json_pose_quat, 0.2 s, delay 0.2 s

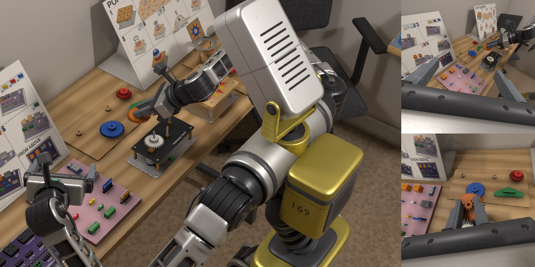R 482 -16 990, 72 27 -64, 35 -94 0, 21. L 380 356 1148, 55 -75 -36, -82 -57 -6, 110. Base. Camera -392 998 2235, 39 -59 -70, -80 -59 5
{"right": {"position": [0.482, -0.016, 0.990], "rotation": [0.076, -0.890, -0.162, -0.419], "gripper": 0.021}, "left": {"position": [0.380, 0.356, 1.148], "rotation": [0.239, 0.725, -0.395, 0.511], "gripper": 0.110}, "base": [0.000, 0.000, 0.000]}

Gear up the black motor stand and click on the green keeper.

{"right": {"position": [0.416, -0.050, 0.978], "rotation": [0.076, -0.892, -0.162, -0.416], "gripper": 0.009}, "left": {"position": [0.380, 0.355, 1.147], "rotation": [0.238, 0.725, -0.395, 0.511]}}
